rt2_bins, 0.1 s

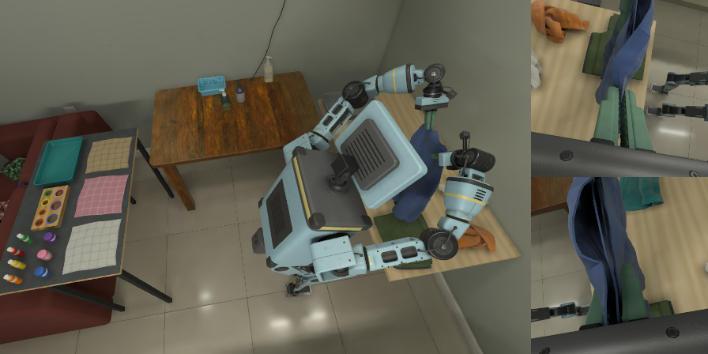R 534 79 1278, 0 67 -74, 100 1 1, 7. L 532 194 1333, 0 -57 -82, -100 -1 0, 5. Base. Camera -221 -523 2207, 5 55 -83, 99 -14 -4

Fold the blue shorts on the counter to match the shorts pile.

0 128 128 128 128 128 128 240 128 128 128 128 128 128 255 128 128 128
